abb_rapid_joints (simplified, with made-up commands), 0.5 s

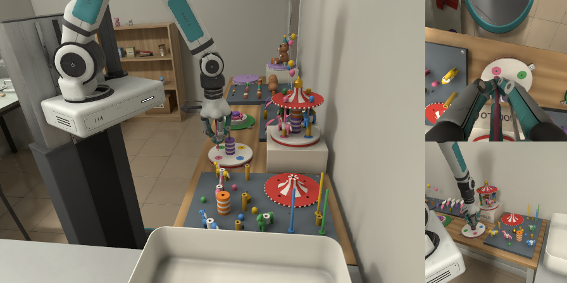R joints -40 23 132 -1 24 -33, 351 248 77, 1 0 -100, 27 96 0, 1, tips 0 -7 147, 8 -2 149, 5 8 147, -5 7 148, -7 -2 148. Torso joints 722. Base. Camera 908 -453 533, -56 68 -46, 79 61 -7
MoveAbsJ [-40.5,22.9,132.2,-0.8,24.4,-33.0], v10, fine, tool0;
g_MoveTo 0.7;
Set_thumb [0.0,-6.9,146.9];
Set_index [8.0,-2.3,148.8];
Set_middle [5.1,7.9,147.1];
Set_ring [-5.4,6.9,148.5];
Set_little [-7.2,-2.0,148.1];
Set_torso [721.6];
Set_base [0.0,0.0,0.0];

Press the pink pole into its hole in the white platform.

MoveAbsJ [-40.4,23.9,132.1,-0.5,23.5,-33.2], v20, fine, tool0;
g_MoveTo 0.0;
Set_thumb [0.0,4.1,139.9];
Set_index [-9.1,1.6,138.8];
Set_middle [-3.9,-6.1,137.1];
Set_ring [3.6,-9.2,137.5];
Set_little [11.3,4.1,136.1];
Set_base [-0.2,0.1,0.0];
